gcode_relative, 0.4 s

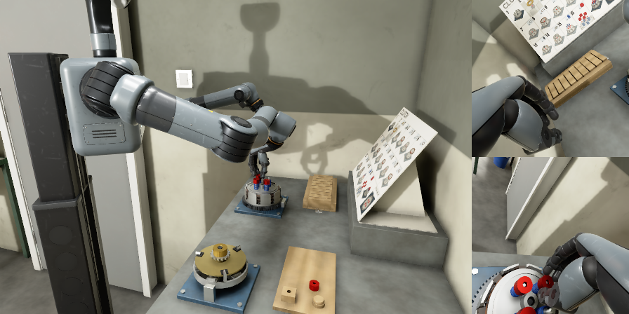R 522 70 122, 1 0 -100, -38 93 -1, 19, tips 17 29 123, 25 65 125, 6 65 124, -13 40 66. L 625 255 204, 0 1 -100, -86 51 0, 13, tips 17 -32 124, 25 -62 124, 6 -61 124, -13 -40 66. Base. Camera 194 -963 524, 22 93 -30, 97 -23 -1

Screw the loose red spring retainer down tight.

T1 G91 G1 X-0.2 Y0.8 Z-1.0 A0.4 B0.0 C14.0 S0.3
T1 M100 (thumb) 1.3 9.2 -3.3
T1 M100 (index) 0.0 -2.1 -1.8
T1 M100 (middle) 0.0 -6.8 -2.0
T1 M100 (ring) 0.1 0.0 -3.1
T2 G91 G1 X0.0 Y0.0 Z0.0 A0.0 B0.0 C0.0 S12.9
